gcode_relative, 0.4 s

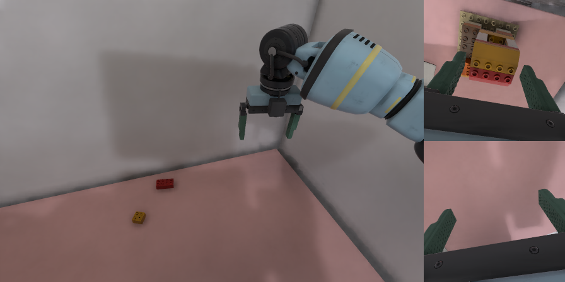R 588 -153 315, 0 0 -100, 0 -100 0, 110. L 355 764 154, 1 0 -100, 97 26 0, 73. Base. Camera 173 -3 635, 77 -3 -63, -3 -100 0

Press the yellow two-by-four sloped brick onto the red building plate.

T2 G91 G1 X0.8 Y-0.1 Z1.4 A0.0 B-0.3 C0.0 S25.8
